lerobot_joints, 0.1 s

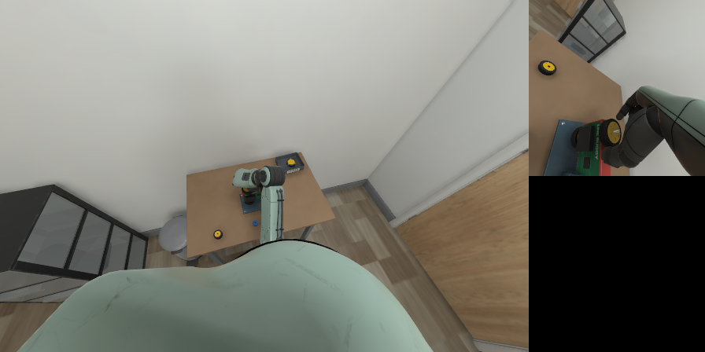R joints -25 6 121 32 -96 -68, 457 297 156, 33 8 -94, -17 99 3, 41, tips 20 15 149, 19 98 150, 8 52 89, -13 49 79. Torso joints 634. Base. Head 26 54. Camera 96 32 854, 53 26 -81, 44 -90 0
{"j1.pos": -25.1, "j2.pos": 6.1, "j3.pos": 121.4, "j4.pos": 32.1, "j5.pos": -96.1, "j6.pos": -68.5, "grip.pos": 36, "thumb_x.pos": 19.6, "thumb_y.pos": 14.5, "thumb_z.pos": 148.6, "index_x.pos": 19.3, "index_y.pos": 97.8, "index_z.pos": 150.1, "middle_x.pos": 8.1, "middle_y.pos": 52.2, "middle_z.pos": 88.8, "ring_x.pos": -13.4, "ring_y.pos": 48.7, "ring_z.pos": 79.5, "t1.pos": 633.5, "forward.pos": 0.0, "left.pos": 0.0, "turn_left.pos": 0.0, "pan.pos": 25.9, "tilt.pos": 54.0}

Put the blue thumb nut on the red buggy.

{"j1.pos": -24.9, "j2.pos": 7.4, "j3.pos": 122.9, "j4.pos": 32.4, "j5.pos": -98.6, "j6.pos": -67.1, "grip.pos": 36, "thumb_x.pos": 19.5, "thumb_y.pos": 14.7, "thumb_z.pos": 148.6, "index_x.pos": 19.3, "index_y.pos": 97.6, "index_z.pos": 150.1, "middle_x.pos": 8.1, "middle_y.pos": 52.4, "middle_z.pos": 88.4, "ring_x.pos": -13.5, "ring_y.pos": 49.1, "ring_z.pos": 79.1, "t1.pos": 633.5, "forward.pos": 0.0, "left.pos": 0.0, "turn_left.pos": 0.0, "pan.pos": 25.9, "tilt.pos": 54.0}
